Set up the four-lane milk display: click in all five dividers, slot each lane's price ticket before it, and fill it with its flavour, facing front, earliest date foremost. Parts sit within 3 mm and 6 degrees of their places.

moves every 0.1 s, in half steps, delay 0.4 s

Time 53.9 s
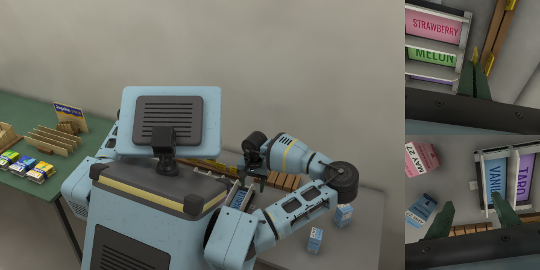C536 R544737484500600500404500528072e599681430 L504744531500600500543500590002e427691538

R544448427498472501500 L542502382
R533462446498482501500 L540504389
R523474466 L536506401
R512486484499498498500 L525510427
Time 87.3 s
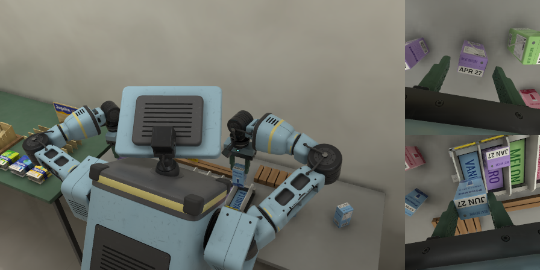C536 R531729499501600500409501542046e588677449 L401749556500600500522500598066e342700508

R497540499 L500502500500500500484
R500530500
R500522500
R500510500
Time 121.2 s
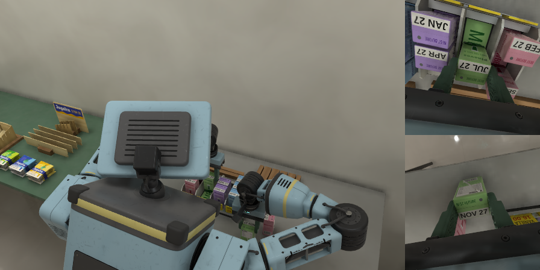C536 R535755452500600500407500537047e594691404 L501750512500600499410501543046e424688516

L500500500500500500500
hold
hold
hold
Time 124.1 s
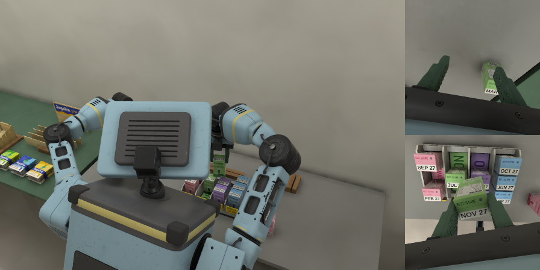C536 R510722512500600500596500471046e549662446 L405746574501600500400501497072e361693510

hold
R499500498 L502500499500498500500
hold
R500502500 L501502502
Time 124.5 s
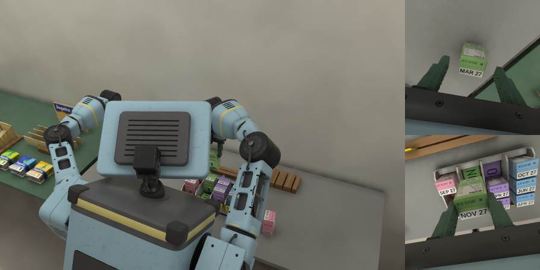C536 R506724521501600500590500457046e540665453 L395746580500600500400500496072e362693511

R500514500 L500508508
R499530498 L502518512500500500494
R502552499 L501526510
R502568499 L499532504500500500494
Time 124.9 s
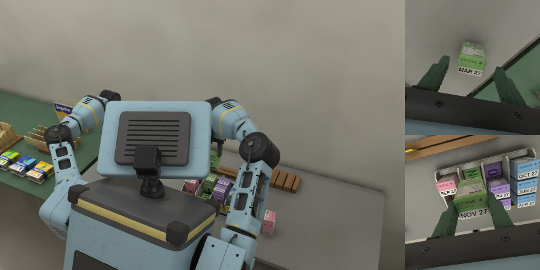C536 R506725521501600500590500457046e540665453 L395746580500600500400500495072e362693511

R500576500 L498528501
R500572500 L500520500
R500558500 L500512500
R500540500 L500504500502500499484
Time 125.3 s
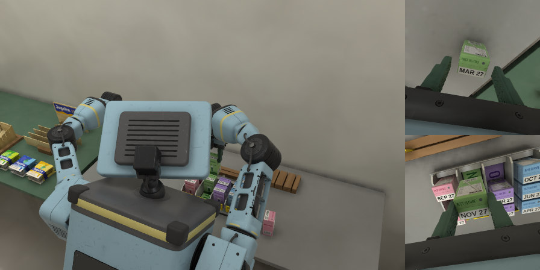C536 R507733521501600500591500457046e541668454 L395751582500600500400500495060e364695512

R500528500
R499522498
R499512498
R500504500500500500510 L500498500500500500497
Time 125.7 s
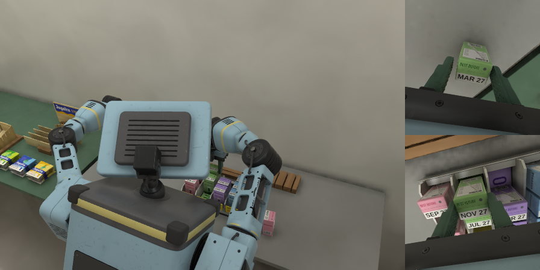C536 R507748521501600500591500457046e542675456 L395755582501600500400501495053e364697512

R500500500500500500508
hold
hold
hold
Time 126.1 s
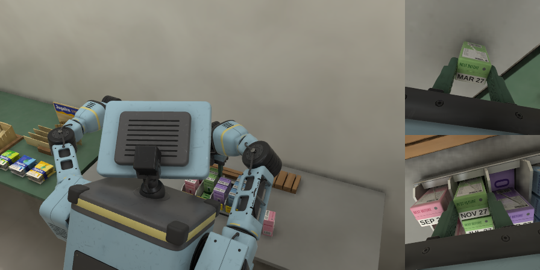C536 R507752521500600500591500458046e543677457 L395755582501600501400501495046e363697512

hold
R500480500 L502480499
R501460497 L505456496500504500500e500476500
R508452491e504468486 L520432483500514500500
R517458480500502500508 L537418470500528500500
R538472461500512500500 L558422457500552500500
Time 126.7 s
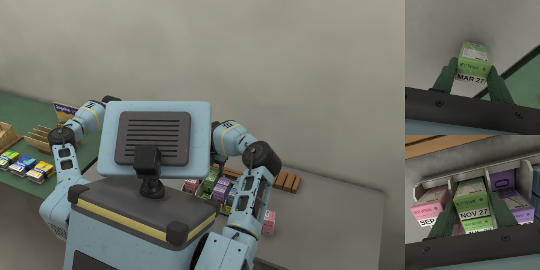C536 R507752521501600500591499458054e543677457 L395754582501600500400501495046e363697512

R557490440500526500518 L572436448500572500500
R569500426500548500500 L575452445500582500500e504480499
R573500418500566500500e581476432 L574464443500588500500e508480500
R576500415500574500500e590498428 L572472444500590500500e514484504
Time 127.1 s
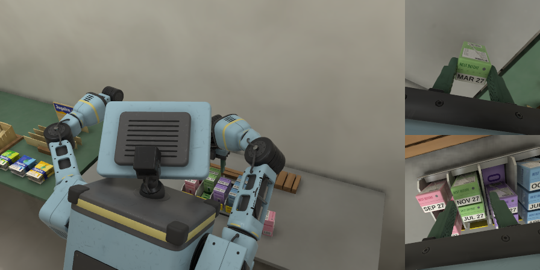C536 R510742516501600500589500454062e547669452 L403738576501600501402501518046e362690511

R578502415498576501500e591514423 L575478445498590501500e519490507
R578502415498578501500e583516417 L577480444498590501500e524490509
R576502415500578500500e577524413 L576484442500590500500e526490511
R574504416500576500500e576538409 L576486442500590500500e530490509
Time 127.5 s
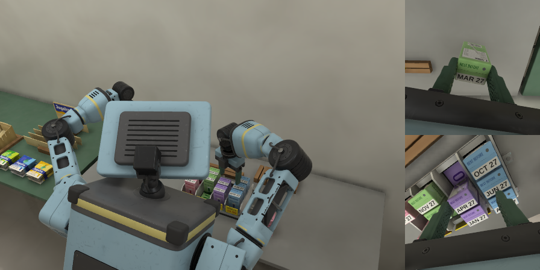C536 R526742498501600501560500420072e565665437 L419729564501600501433500575046e364686510

R574506416498574501500e565536406 L576488442500590500500e535492512
R572510421498560501500e553536408 L576492442500590500500e540494513
R564512432498544501500e543540415 L576494442498590501500e546494513
R547514450497524499500e526532437 L576494442497590499500e549494516
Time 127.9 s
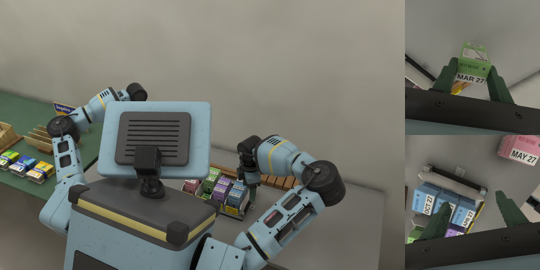C536 R542742479500600501506501400072e583670417 L435725551500600500496500600046e370683513

R530516468499508498500 L576494442499588498500e552496513
R512510486 L576496442500588500500e556496512
R503504495 L576498441500590500500e562494510
L576498442500590500500e568496508
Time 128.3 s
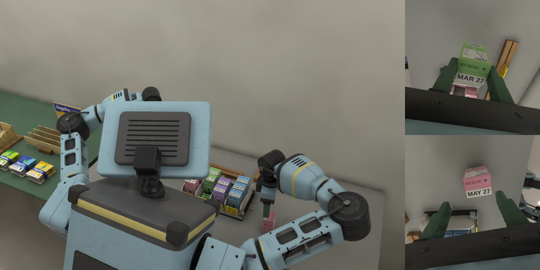C536 R555745464500600500471500404072e592678398 L452724537500600499561500579046e380682516

L578500442500590500500e569498506
L581500439499586498500e578498503
L585500436499578498500e584502499
L585502436500558500500e586502494
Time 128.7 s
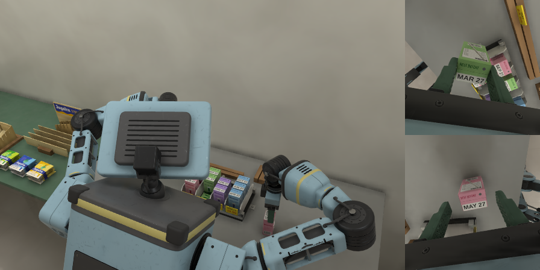C536 R557746462500600500471500404072e593679396 L467723526500600500595500531046e390681517

R500498500500502500500 L578502440500538500500e582498489
L559502454500520500500e559494488
R500500500 L538504469500508500500
L519502486
